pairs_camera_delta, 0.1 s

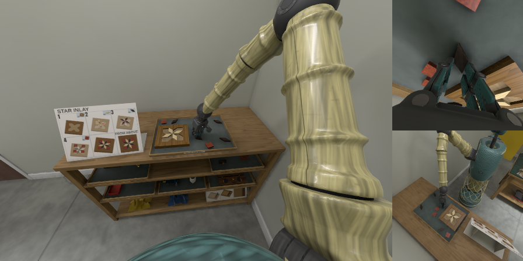R 2 19 895, -19 55 81, -85 33 -42, 28. Camera 611, 0 -78 -62

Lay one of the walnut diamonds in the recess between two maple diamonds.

position x=-2 y=-5 z=-5 rotation rx=+0.1 ry=+0.0 rz=+0.0 grip=-27
